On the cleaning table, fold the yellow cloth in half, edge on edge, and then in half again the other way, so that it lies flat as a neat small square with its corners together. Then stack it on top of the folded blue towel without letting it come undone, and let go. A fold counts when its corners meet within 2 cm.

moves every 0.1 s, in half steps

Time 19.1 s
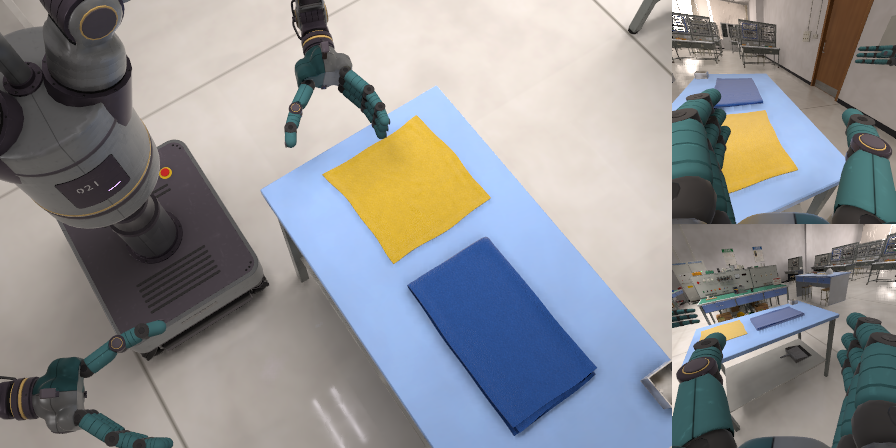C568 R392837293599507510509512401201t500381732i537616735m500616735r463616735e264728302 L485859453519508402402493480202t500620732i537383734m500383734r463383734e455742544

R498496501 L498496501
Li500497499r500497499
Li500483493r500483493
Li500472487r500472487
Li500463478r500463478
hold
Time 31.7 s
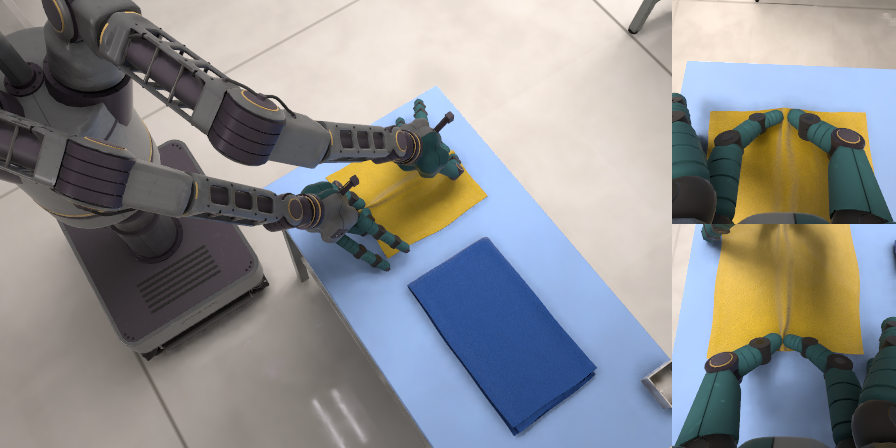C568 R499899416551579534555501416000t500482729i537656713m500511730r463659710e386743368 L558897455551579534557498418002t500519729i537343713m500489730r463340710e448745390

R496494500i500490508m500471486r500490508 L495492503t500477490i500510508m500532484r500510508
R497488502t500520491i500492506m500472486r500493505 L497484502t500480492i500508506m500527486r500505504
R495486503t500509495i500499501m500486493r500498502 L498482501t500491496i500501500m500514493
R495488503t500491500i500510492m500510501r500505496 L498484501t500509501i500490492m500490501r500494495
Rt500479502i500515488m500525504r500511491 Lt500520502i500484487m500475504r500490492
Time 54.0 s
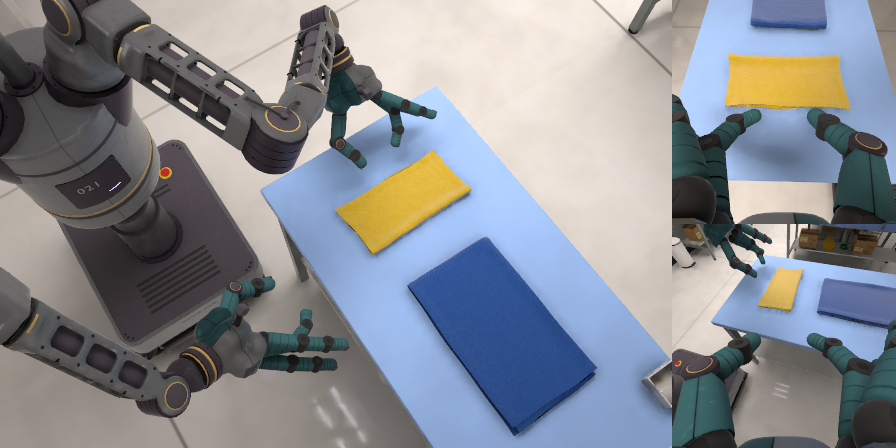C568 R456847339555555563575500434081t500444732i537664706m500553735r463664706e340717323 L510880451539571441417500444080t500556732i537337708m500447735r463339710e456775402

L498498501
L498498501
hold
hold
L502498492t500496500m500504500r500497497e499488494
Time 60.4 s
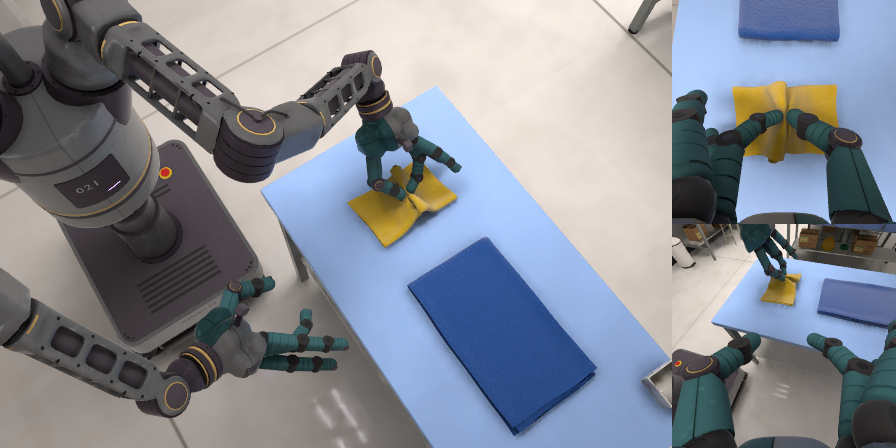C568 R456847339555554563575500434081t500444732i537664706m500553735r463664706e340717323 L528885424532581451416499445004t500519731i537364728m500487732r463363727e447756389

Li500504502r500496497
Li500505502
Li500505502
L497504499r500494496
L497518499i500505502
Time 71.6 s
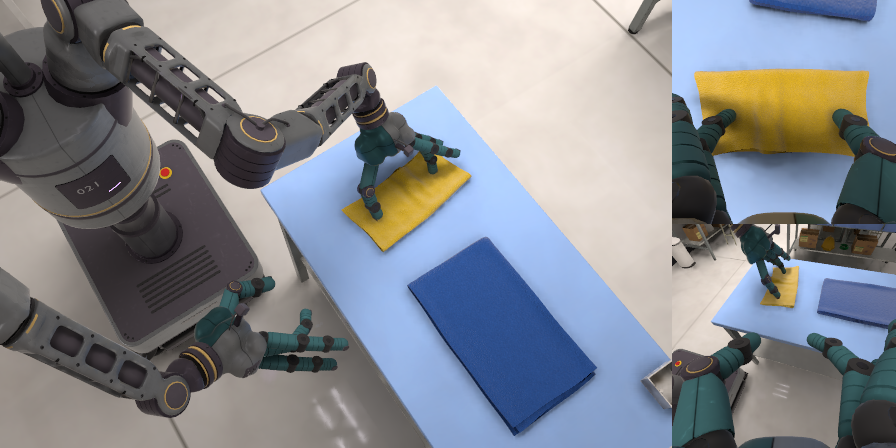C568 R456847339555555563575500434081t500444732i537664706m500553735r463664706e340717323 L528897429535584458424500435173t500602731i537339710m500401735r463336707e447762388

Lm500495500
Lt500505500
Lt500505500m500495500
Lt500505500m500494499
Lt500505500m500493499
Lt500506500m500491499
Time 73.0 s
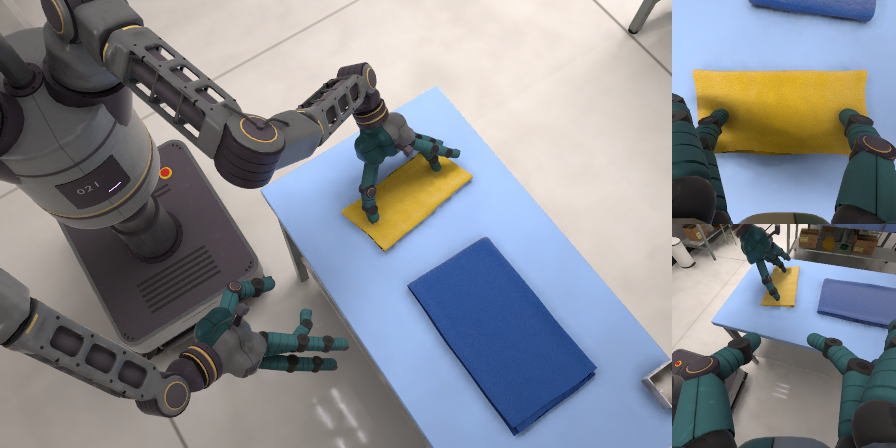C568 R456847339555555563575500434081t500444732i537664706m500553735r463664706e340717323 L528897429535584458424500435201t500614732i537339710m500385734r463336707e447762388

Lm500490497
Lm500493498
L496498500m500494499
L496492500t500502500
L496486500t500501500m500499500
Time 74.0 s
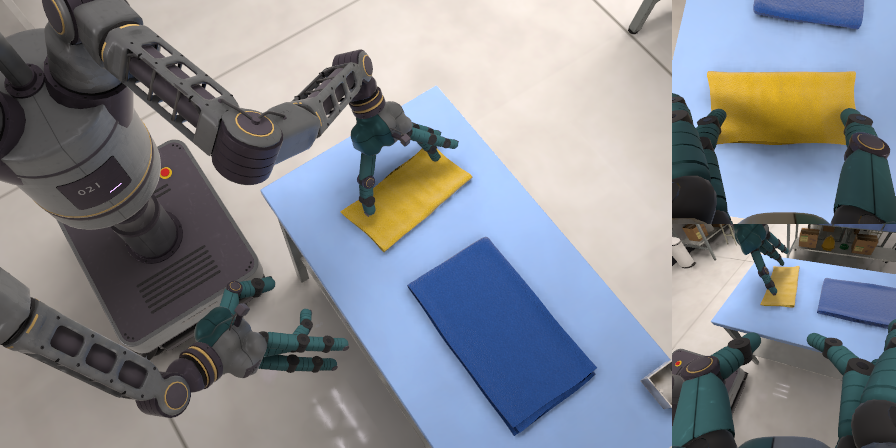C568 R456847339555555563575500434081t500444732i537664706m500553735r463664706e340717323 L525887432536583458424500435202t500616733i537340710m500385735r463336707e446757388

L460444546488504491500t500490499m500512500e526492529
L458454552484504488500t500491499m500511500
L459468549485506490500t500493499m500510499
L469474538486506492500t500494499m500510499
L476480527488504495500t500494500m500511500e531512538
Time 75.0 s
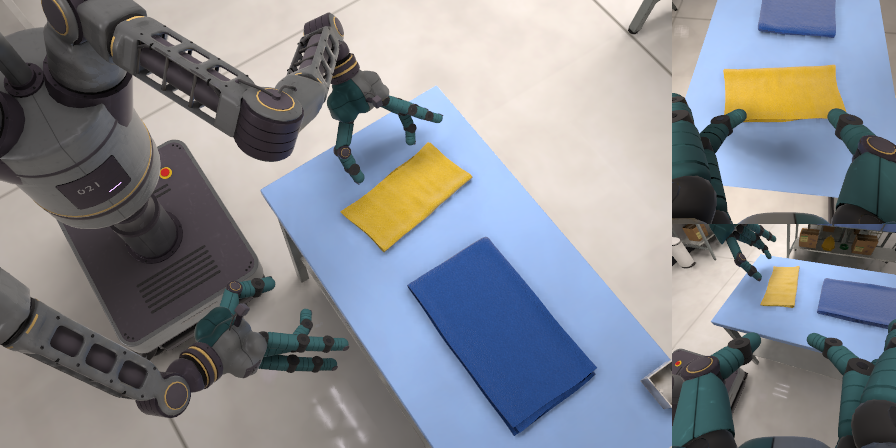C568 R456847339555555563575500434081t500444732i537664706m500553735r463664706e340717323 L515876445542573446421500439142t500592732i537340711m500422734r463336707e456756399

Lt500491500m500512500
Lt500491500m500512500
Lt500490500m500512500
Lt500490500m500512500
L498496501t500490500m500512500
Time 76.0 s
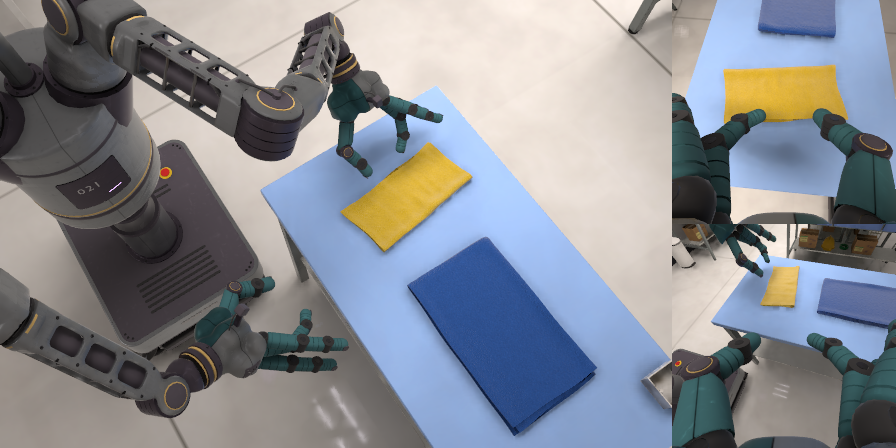C568 R456847339555555563575500434081t500444732i537664706m500553735r463664706e340717323 L515876445542573446421500439081t500565732i537340711m500455735r463336707e456756399

Lt500488500
Lt500488500
Lt500488500
Lt500499500m500501500
L498496501t500494498i500498498m500512497r500504503
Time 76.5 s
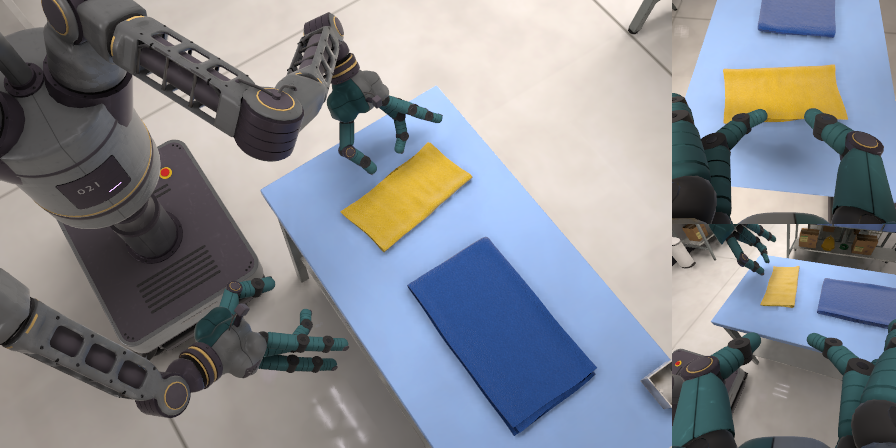C568 R456847339555555563575500434081t500444732i537664706m500553735r463664706e340717323 L515876445542573446421500439065t500551732i537340711m500458734r463336707e456756399

Lt500496499i500495496m500501500r500499500
L501498497t500490500m500503501r500499499
L505504493t500489501m500502502
L510510485501498502500t500489500
L516514479504498502500t500489500m500506500
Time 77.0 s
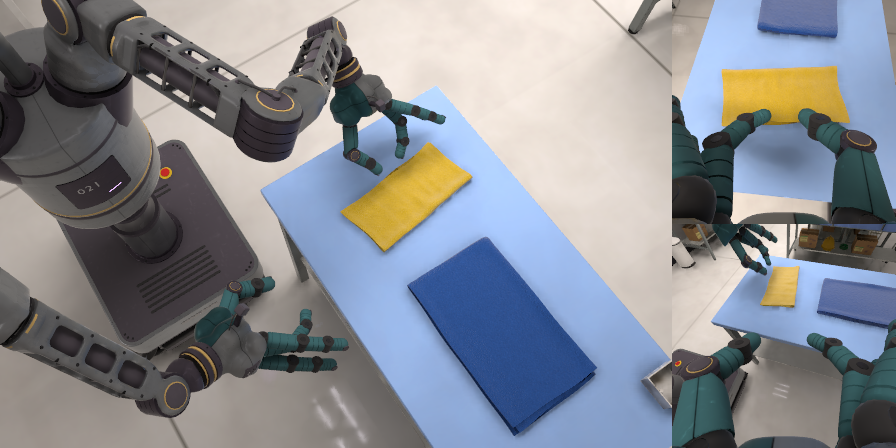C568 R456847339555555563575500434081t500444732i537664706m500553735r463664706e340717323 L517879443541574447421499438045t500539732i537336707m500466735r463336707e456756399

Re503508498 L522518474506498503500t500495500m500506500e481504474
L523522468506496503500t500495500e478506473
Re504508500 L528526464506496503500t500495499i500503503m500509498r500503503e477506472
L531528462507496505500t500490497i500510508m500515495r500510508e478506473
L530526464507496505500t500499500i500500499m500499500r500499500e477506476
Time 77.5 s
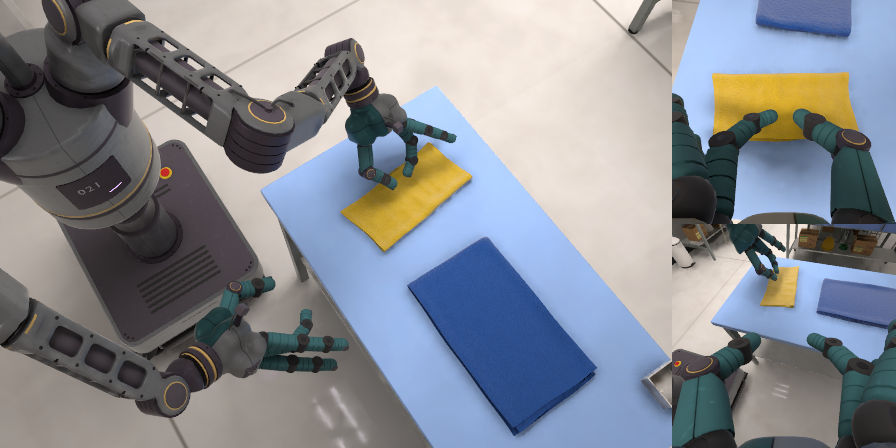C568 R456847339555555563575500434081t500444732i537664706m500553735r463664706e340717323 L525887434538578451423498437021t500529730i537342712m500480732r463342711e452757394

R497498502 L523526471506496503500i500497497e481512479
L519518477506496499500e482510480
L508524486e489518488
L506518490502498499500e493514492
L501518495e495518496
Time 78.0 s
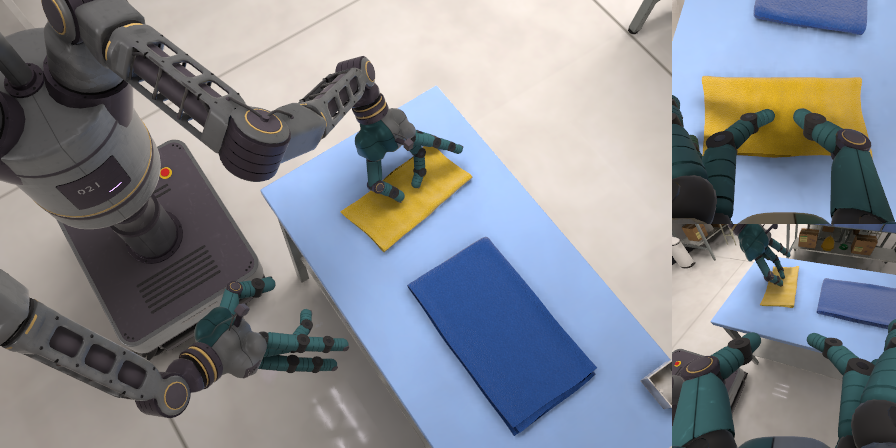C568 R456847339555555563575500434081t500444732i537664706m500553735r463664706e340717323 L529894429537581454424498435032t500531732i537336706m500471734r463336707e449760391

L500518496502498499500
L500512500
L497512502
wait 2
Lm500498501
hold
Lt500495500m500504500
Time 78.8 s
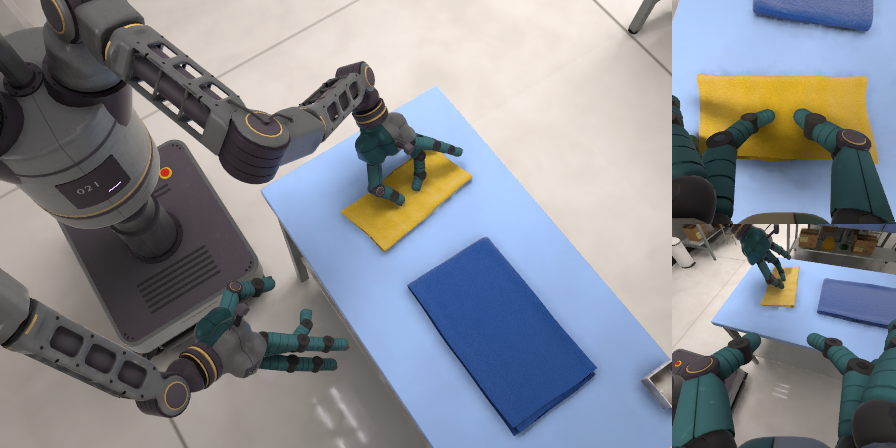C568 R456847339555554563575500434081t500444732i537664706m500553735r463664706e340717323 L530897428538581455424499434032t500532732i537336707m500472734r463336707e449762391

Lt500491500
Lt500496500m500504500
Lt500496500m500504500
Lt500496500
Lm500504500
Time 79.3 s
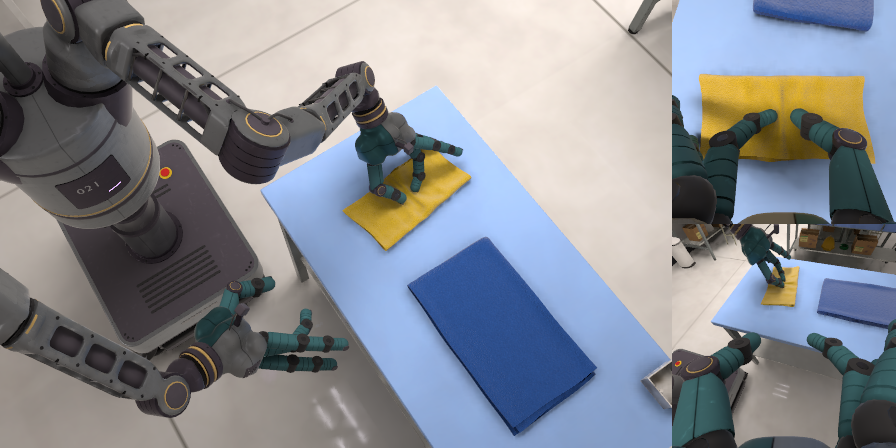C568 R456847339555555563575500434081t500444732i537664706m500553735r463664706e340717323 L530897428538581455425499434020t500525731i537336707m500477734r463336707e449762391

Lt500497499i500501501m500505499r500500501
Lt500488495i500507506m500520492r500507506
Lt500479491i500510508m500532485r500510508
Lt500480492i500510508m500528487r500513511
L497496502t500486495i500510508m500520492r500509507
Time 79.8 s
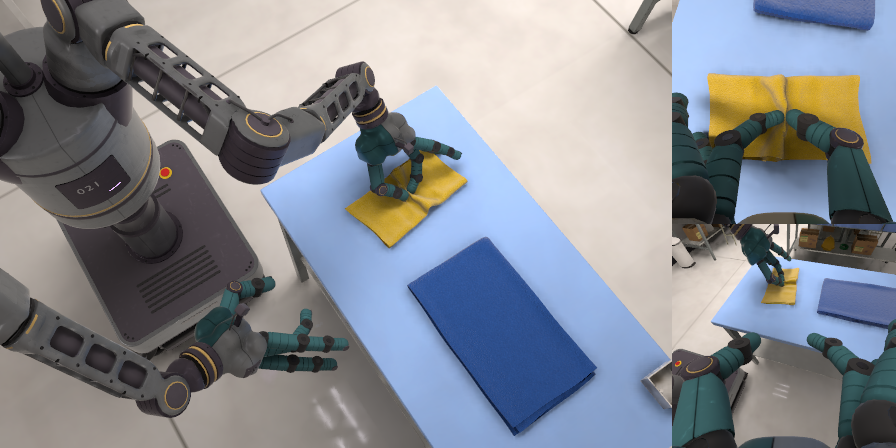C568 R456847339555555563575500434081t500444732i537664706m500553735r463664706e340717323 L530897429539581455425500434001t500518729i537345714m500489730r463347716e449763390

L496488500t500488496i500510507m500516494r500508506
L497484499t500491497i500506504m500512495r500505503
L497484499t500503499i500495496m500498499r500502501
L497488499t500517502i500485489m500481503r500488491
L497494499t500521502i500484488m500475504r500474479
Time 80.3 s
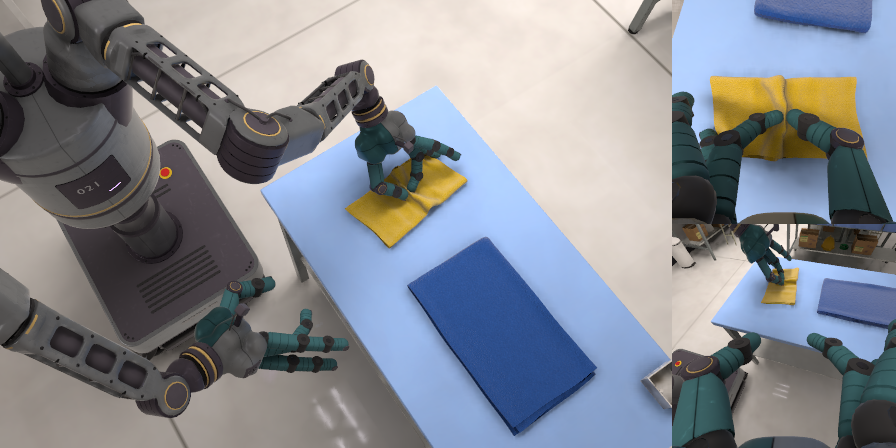C568 R456847339555554563575500434081t500444732i537664706m500553735r463664706e340717323 L530895428538581456425500434009t500522730i537346715m500484731r463357724e448760390

L498498501t500519503i500489491m500478504r500479483
L498500501t500510501i500496496m500489501
L497502502m500497500r500496496
L497506502i500497497r500495495
L498508501i500496496
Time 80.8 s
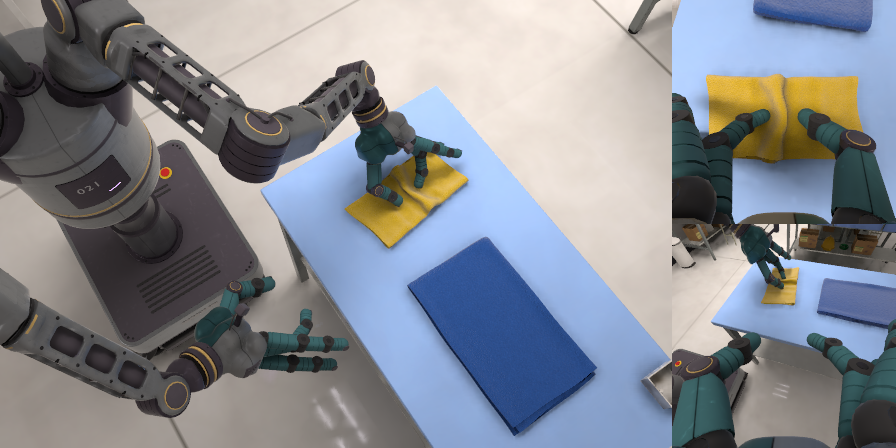C568 R456847339555555563575500434081t500444732i537664706m500553735r463664706e340717323 L530896428538581455425499434048t500539732i537341711m500463734r463340711e449761391

L497506499i500496496r500494494
L496504500i500494494
Lt500497500i500495495m500502500r500496496
Lt500495500m500504500
hold
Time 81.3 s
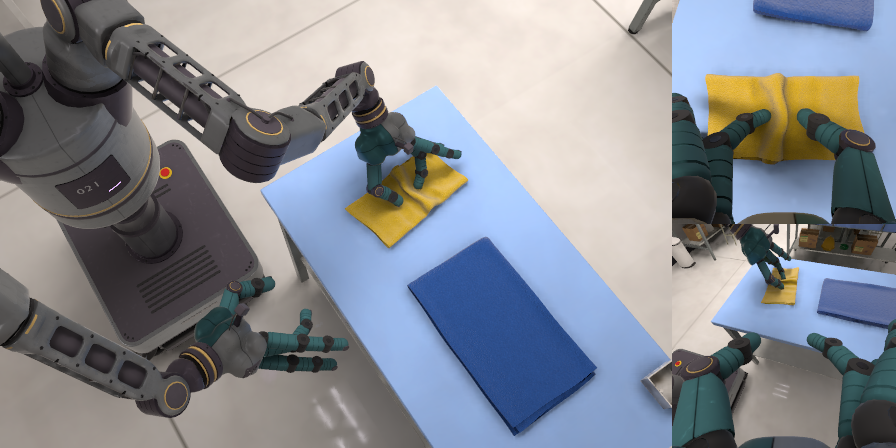C568 R456847339555554563575500434081t500444732i537664706m500553735r463664706e340717323 L530897428538581455425499434043t500537732i537342712m500466734r463341711e449762391

Lt500495500m500504500
Lt500495500m500504500
hold
Lt500496500m500503501
Lt500496500m500503501
Lt500496500m500504500
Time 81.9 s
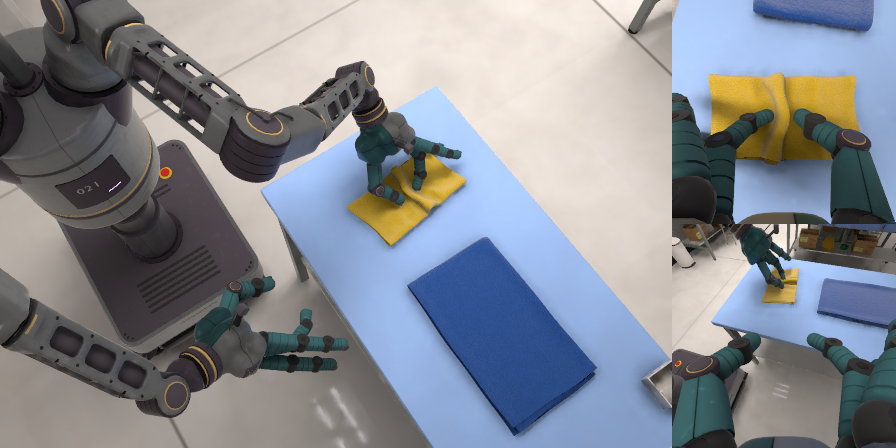C568 R456847339555555563575500434081t500444732i537664706m500553735r463664706e340717323 L530897428538581455425499434032t500531732i537342712m500470734r463341711e449762391

Lt500496500m500505500
Lt500496500m500505500
Lt500496500
Lt500496500m500504500
Lt500496500m500504500
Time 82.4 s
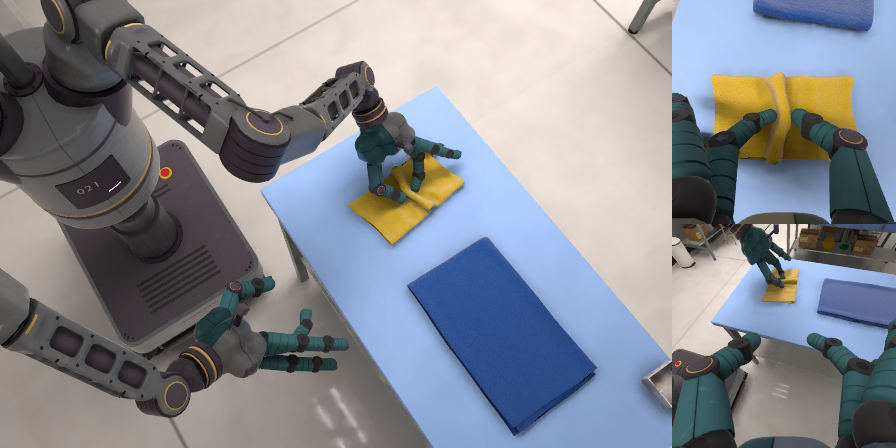C568 R456847339555555563575500434081t500444732i537664706m500553735r463664706e340717323 L530897428538581455425499434022t500526732i537342712m500476734r463341711e449762391

Lt500496500m500504500
Lt500496500m500504500
Lt500496500m500504500
Lt500496500m500504500
Lt500496500m500504500
Lt500501500m500504500
Lm500505500
Lm500505500
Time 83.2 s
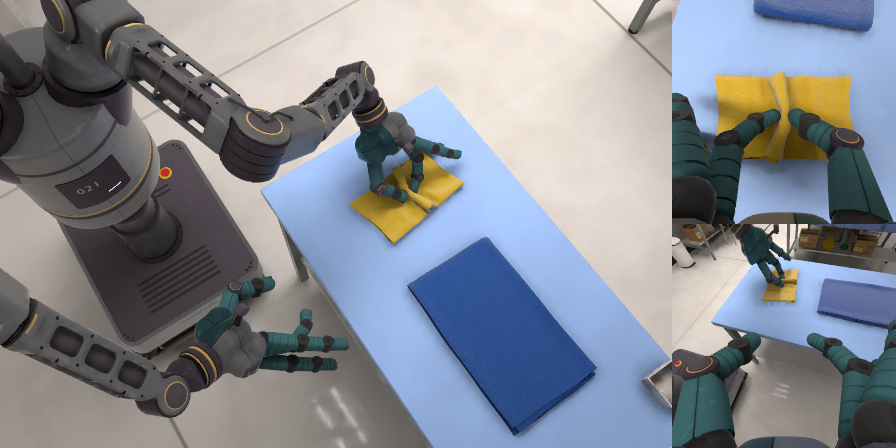C568 R456847339555555563575500434081t500444732i537664706m500553735r463664706e340717323 L530897429538581455425499434012t500522732i537342712m500482735r463341711e449762391

Lm500506500
Lt500491497i500496496m500514494r500497497
Lt500480492i500501500m500528486r500501501
Lt500472488i500505504m500539478r500506505
Li500507505r500509507
Li500506504m500537480r500510508
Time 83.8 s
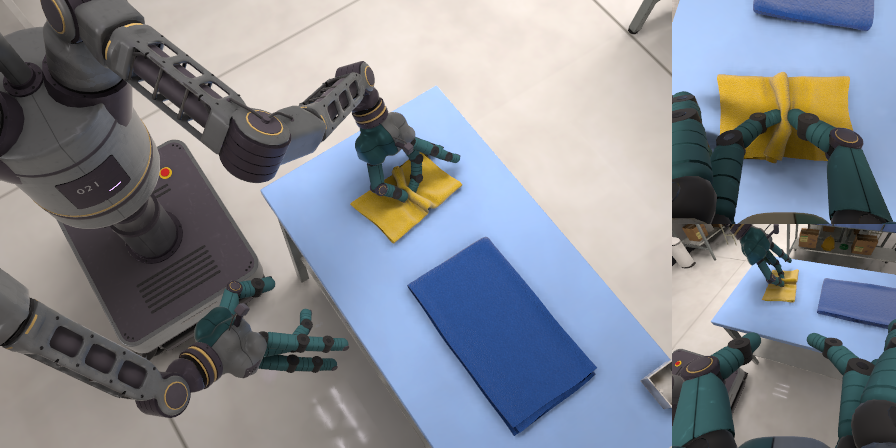C568 R456847339555555563575500434081t500444732i537664706m500553735r463664706e340717323 L530897428538581455425499434005t500520731i537352720m500487734r463347716e449762391

L497502499t500476489i500504503r500509507
L497496499r500508506e495510496
L497488499i500498498e500500500
L496478498r500505504e500492500
L497466499
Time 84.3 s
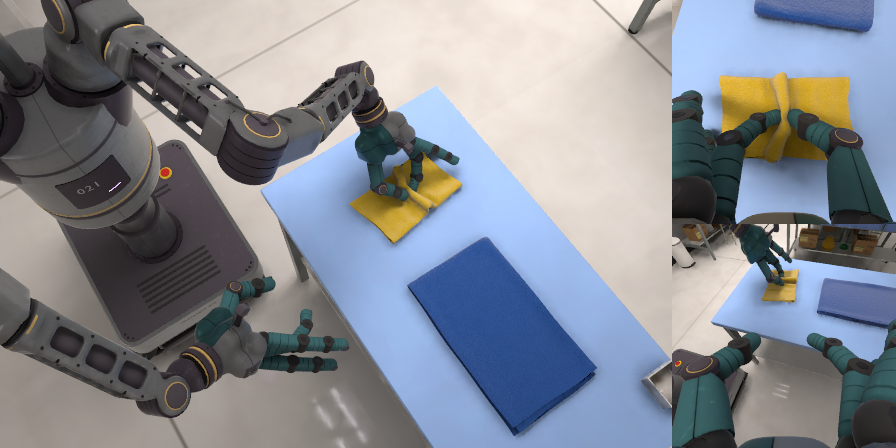C568 R456847339555555563575501434081t500444732i537664706m500553735r463664706e340717323 L530895428538581456425500434004t500519730i537358724m500487734r463356723e448761390

L497456499i500506504r500502501
L496458500t500478490i500509505m500534482r500501500
L497462499t500482493m500528486r500501500
L498470501t500480492i500504502m500532484r500497498
L500482500i500505502m500531485
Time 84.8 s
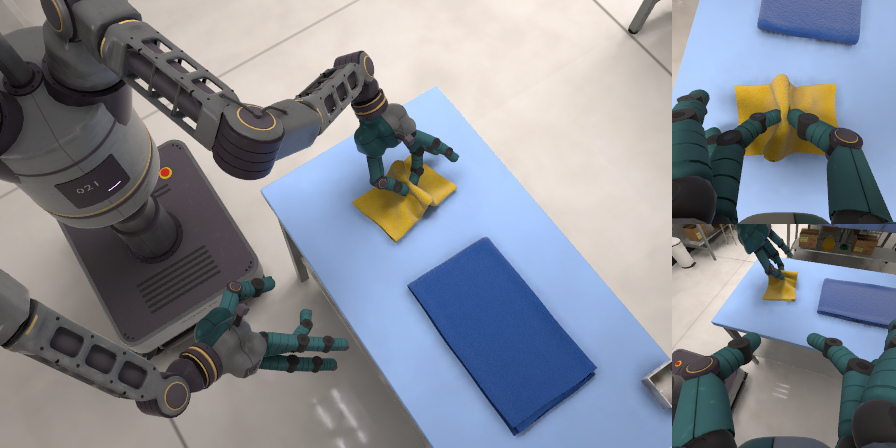C568 R456847339555554563575500434081t500444732i537664706m500553735r463664706e340717322 L529886428538581455425499434005t500520731i537367729m500486734r463366729e447754389

Lt500485494i500507503m500524489r500495497
Lt500490496i500507503m500517492
Li500506502r500496497
Lm500518492r500495497
Lr500494496
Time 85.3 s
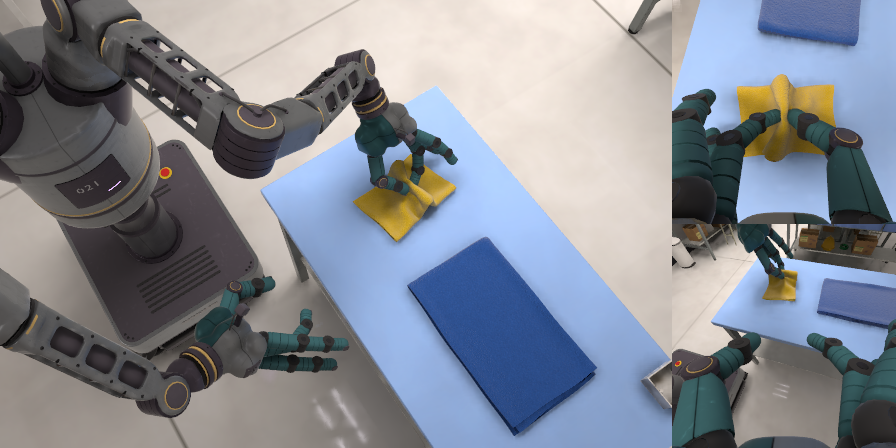C568 R456847339555555563575500434081t500444732i537664706m500553735r463664706e340717322 L530885428538581455425499434006t500520731i537376732m500485734r463365729e448753389

hold
L497494499
Li500499500
L498494501
hold
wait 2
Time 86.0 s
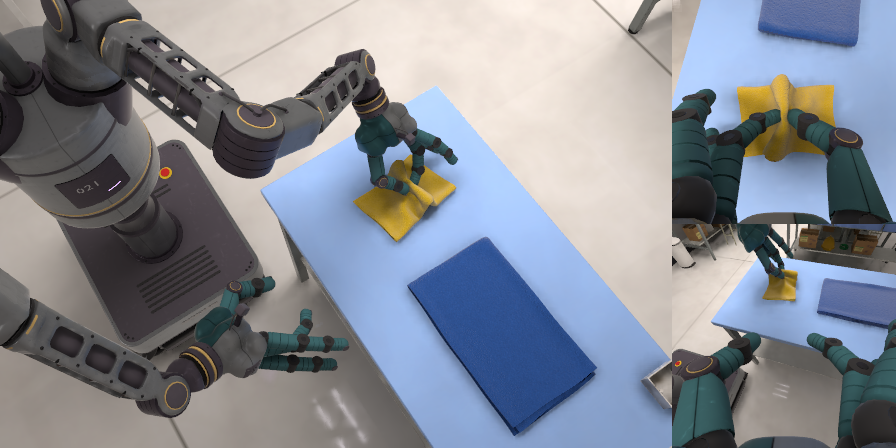C568 R456847339555555563575500434081t500444732i537664706m500553735r463664706e340717323 L530885428538581455425499434006t500520731i537376732m500485734r463363728e448753389

L503490501502504496500e494508494
L506482503504506491500e488512486
L512474505507508484500
L519464505510512481500t500487495m500522490
L520464507510514478500t500484494m500526488
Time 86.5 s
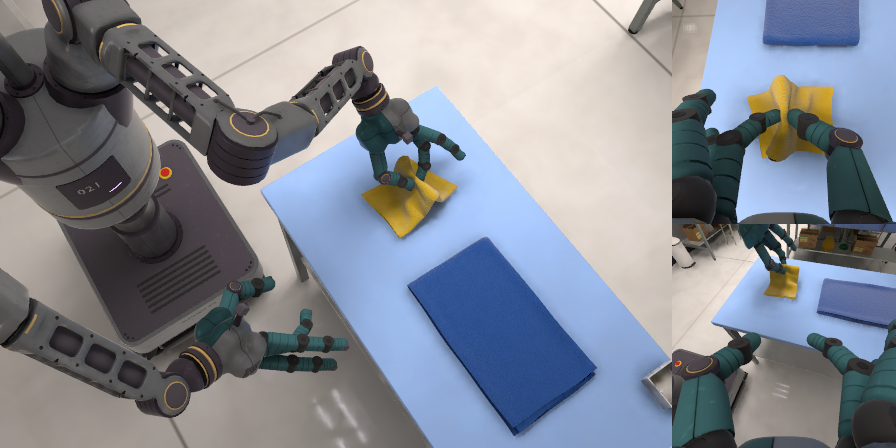C568 R456847339555555563575500434081t500444732i537664706m500553735r463664706e340717323 L533880429543579457421510440006t500520731i537376732m500486734r463363728e445754386

L523464508511514475500t500482492m500530485
L523462508513514474500t500479491m500533483
L523460508511514475500t500477490m500537481e480518481
L523460508511514475500t500476489m500538479e486522487
L524462509511514475500e486526487
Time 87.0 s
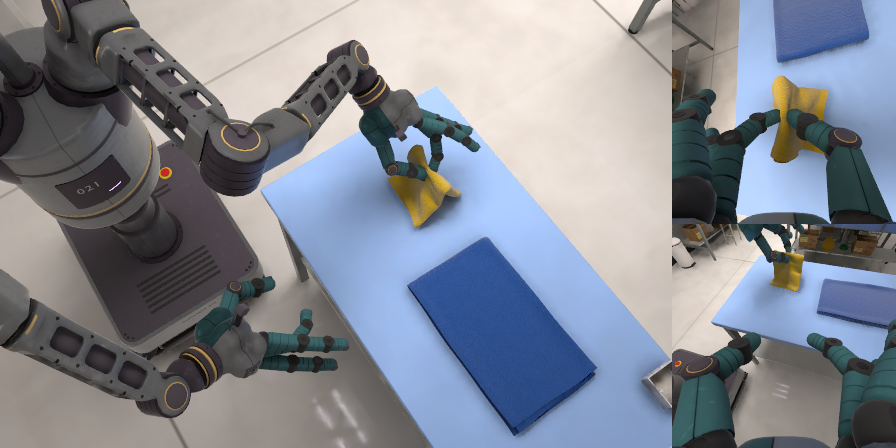C568 R456847339555555563575500434081t500444732i537664706m500553735r463664706e340717323 L541870431555572459419537455004t500518731i537376732m500486734r463363728e441757383

L524464509511512475500
L524460509511514475500
L523460508511514475500
L523462508512514472500
L523462508512514472500e495532499
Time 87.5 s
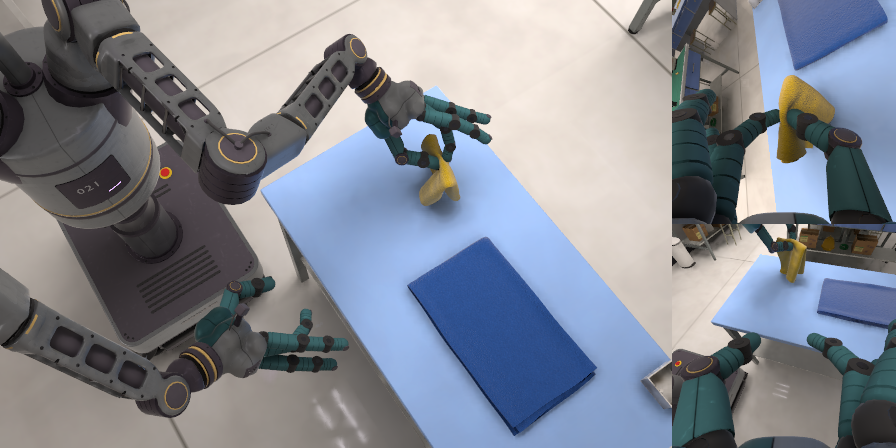C568 R456847339555555563575500434081t500444732i537664706m500553735r463664706e340717323 L548861433564564459424557470004t500518731i537376732m500486734r463363728e439763381

L520464507511512475500e496532500
L504472502509510479500e494518497
L482484497506508483500e491500492
L460498491502504487500e492474491
L448512486e500454496
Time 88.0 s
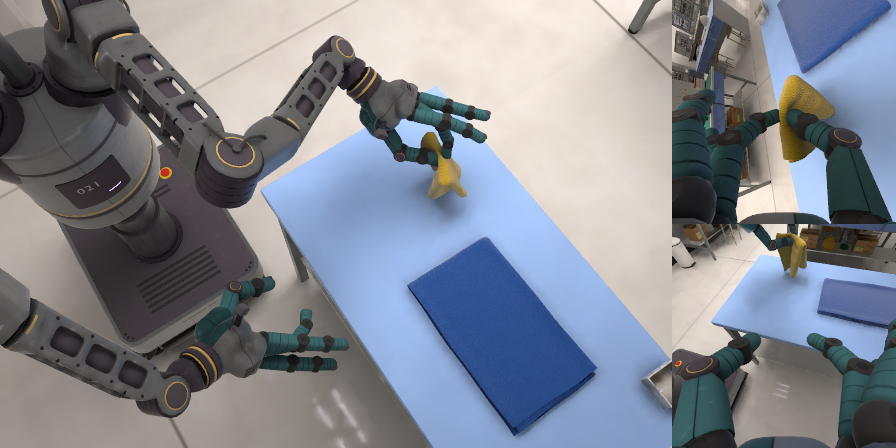C568 R456847339555554563575500434081t500444732i537664706m500553735r463664706e340717323 L545856433572555458433572481004t500518730i537376732m500486734r463363728e437764380

L441530485e492476491
L439546486e493490492
L438554485e510472506
L436558484e539438533
L434560485500502504500e564414560
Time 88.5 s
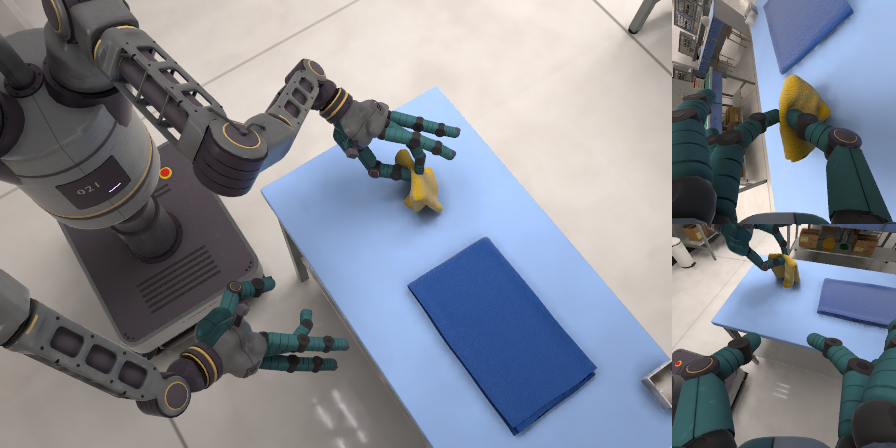C568 R456847339555555563575500434081t500444732i537664706m500553735r463664706e340717323 L531869429573554458434573480004t500518730i537376732m500486734r463363728e440755381

L436556484500502507500e571420577
L444548483497502511500e550452555
L452540488497502515500e521486525
L460528491496502521500e509490511
L461526492495502524500
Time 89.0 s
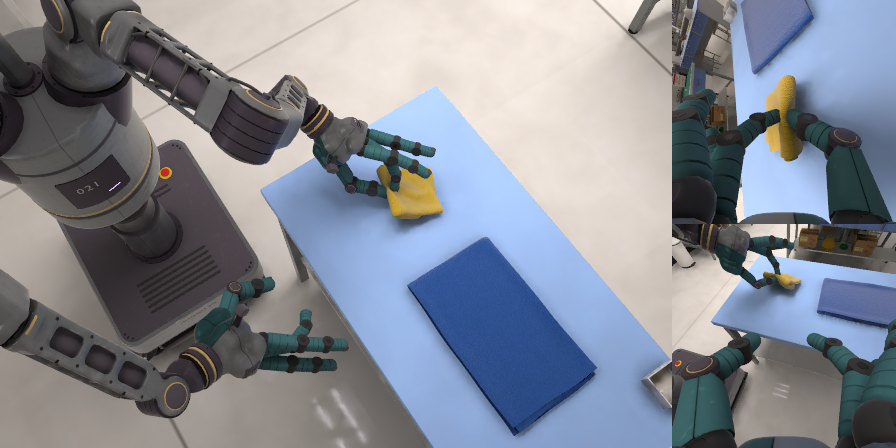C568 R456847339555555563575500434081t500444732i537664706m500553735r463664706e340717323 L516883424568559457429567479004t500518730i537376732m500486734r463363728e450746392

L468520493493502525500
L471516494493502525500
L474516494495502524500
L474514494495502524500
L472514495495502524500
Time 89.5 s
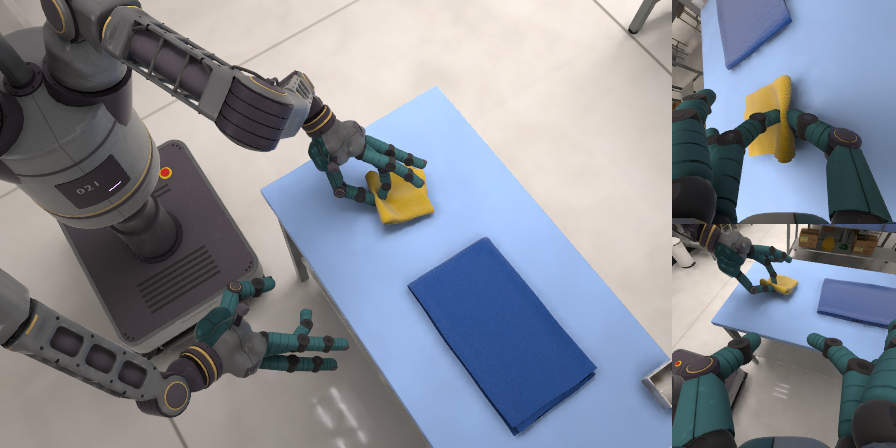C568 R456847339555555563575500434081t500444732i537664706m500553735r463664706e340717323 L508890422554570453416548475004t500518731i537376732m500486734r463363728e452742396

L472514495494502522500
L476512495495502519500
L484508496496500514500
L490502499498500508500
Lt500478490i500501500m500535482
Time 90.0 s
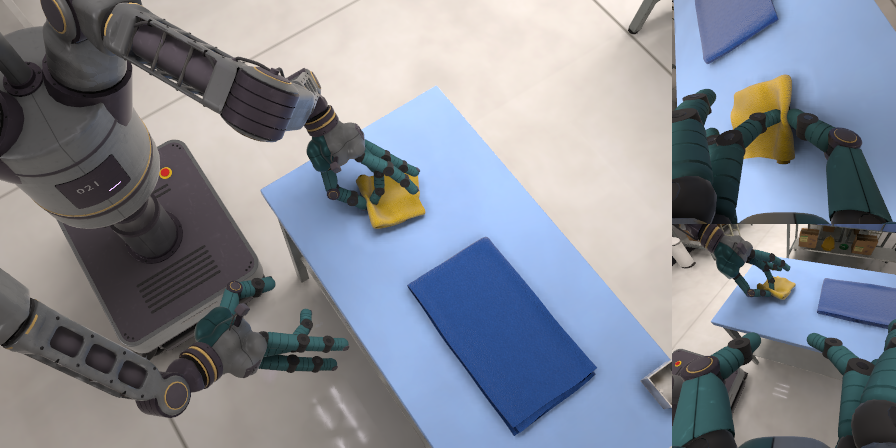C568 R456847339555555563575500434081t500444732i537664706m500553735r463664706e340717323 L503893421544574450410536474004t500519731i537376732m500486734r463363728e455740399

Lt500482492i500502501m500529486r500496497
Lt500480491i500501500m500533484r500495497
Lt500477489m500536481
Lt500476489i500499499m500538480
hold
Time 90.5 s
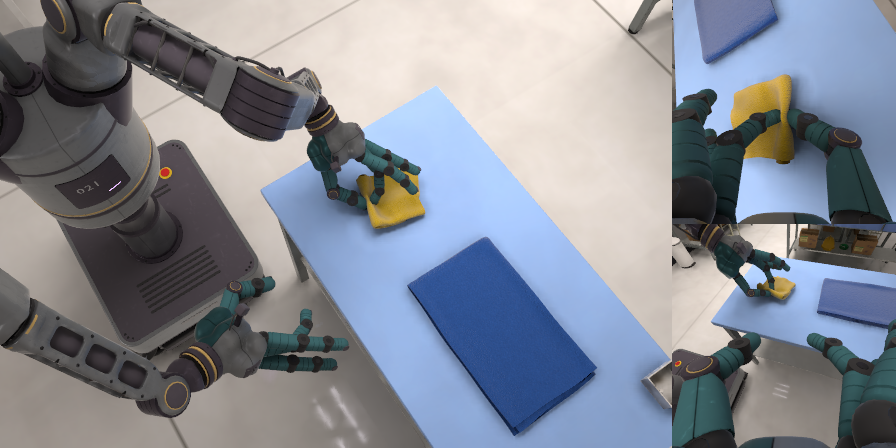C568 R456847339555555563575500434081t500444732i537664706m500553735r463664706e340717323 L503893421544574450410536475004t500519731i537377732m500486734r463359725e455740399

hold
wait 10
L501480502
L508464502
L516448504502498499500
L523438508503498494500
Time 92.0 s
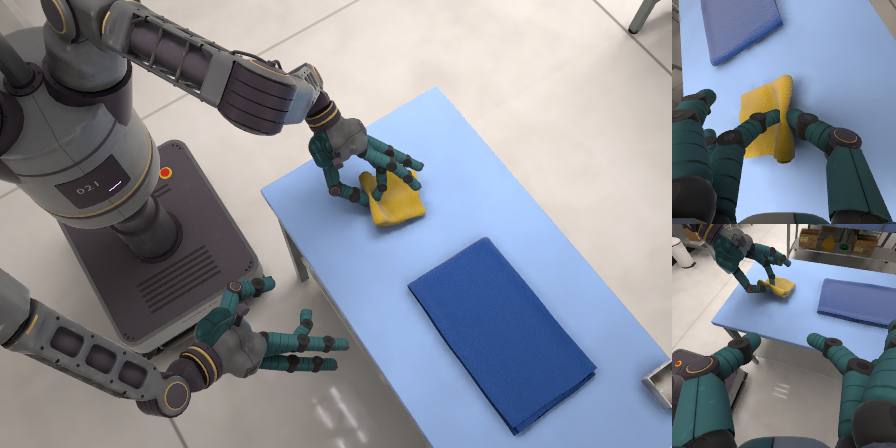C568 R456847339555554563575500434081t500444732i537664706m500553735r463664706e340717323 L506887421545574450411537474004t500519731i537376732m500486734r463359725e454734399

L533424509505496488500
L542414513504492484500e470446485
L547408510504490479500e464446481
L550408511505490476500e464448481
L560410505506490478500
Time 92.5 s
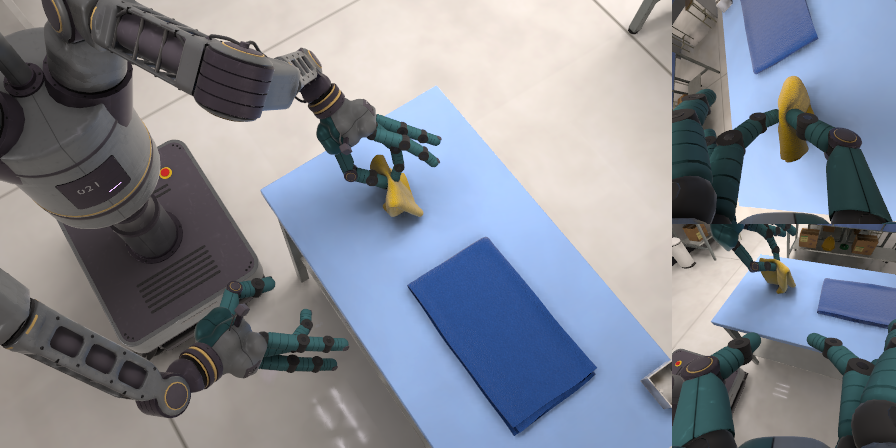C568 R456847339555554563575500434081t500444732i537664706m500553735r463664706e340718323 L517865424558569457419551471004t500518731i537376732m500486734r463359725e446718397

L569416495506490478500
L578434479505490481500m500539479
L585450463504490486500
L590470448501492490500
L590482444502492492500
